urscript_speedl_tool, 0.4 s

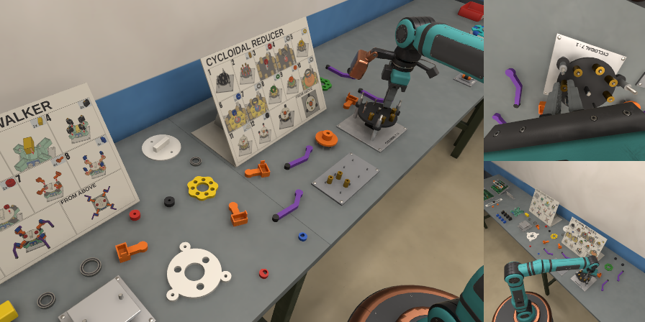R 502 657 990, 0 100 -1, -26 -1 -96, 13. Base. Camera 741, 5 69 72, 100 -7 0

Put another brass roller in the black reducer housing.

speedl(in_tool([0.001, -0.001, 0.003, 0.01, 0.00, 0.00]), a=5)
rq_move(255)
set_base([0.000, 0.000, 0.000])
